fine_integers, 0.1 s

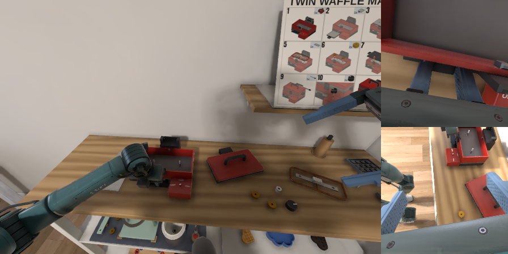R 312 -213 357, 15 74 -66, 96 4 26, 110. L 434 177 21, 26 -1 -96, -2 -100 0, 29. Base. Head 4 36. Camera 117 6 521, 81 6 -58, 7 -100 0
31228,-21321,35709,-16546,-19318,-10083,11000,43355,17661,2092,31079,-237,4164,2895,0,0,0,730,6207

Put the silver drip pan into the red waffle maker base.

31229,-21313,35713,-16546,-19320,-10084,11000,43351,17673,2089,31066,-221,4170,4595,6,-1,-1,730,6236
